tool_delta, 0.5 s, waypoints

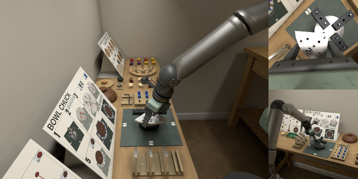R 59 457 555, -25 95 19, 58 -1 81, 86. Base. Camera 556, -1 50 87, 100 2 0

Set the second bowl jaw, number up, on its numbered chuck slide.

R498500507500500500486 B500500500
